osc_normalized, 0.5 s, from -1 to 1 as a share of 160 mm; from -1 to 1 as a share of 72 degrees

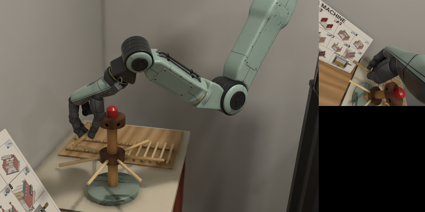R 583 331 269, 5 -3 -100, 99 -13 5, 4, tips 20 44 148, 31 67 150, 8 68 150, -13 51 68. Camera 246 1213 712, 15 -92 -36, -98 -17 3

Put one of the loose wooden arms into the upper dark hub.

[-0.070, -0.073, -0.068, -0.002, -0.005, -0.008, 1.00, 0.000, 0.000, 0.000, 0.000, 0.000, 0.000, 0.000, 0.000, 0.000, 0.000, 0.000, 0.000]
